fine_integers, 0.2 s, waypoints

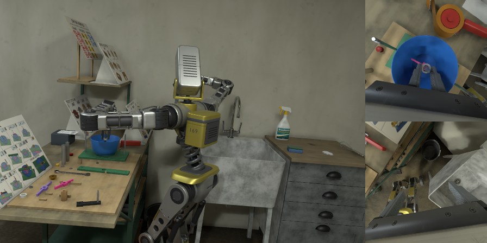R 308 -349 298, 0 0 -100, 0 -100 0, 110. L 465 167 129, 32 -23 -92, -58 -81 0, 22. Base. Camera -757 1244 580, 54 -82 -20, -82 -56 9
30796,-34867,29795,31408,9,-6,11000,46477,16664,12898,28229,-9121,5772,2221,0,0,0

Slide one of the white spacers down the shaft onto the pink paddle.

30799,-34869,29793,31409,10,-13,11000,46457,16697,11263,28236,-9115,5787,0,15,-1,4
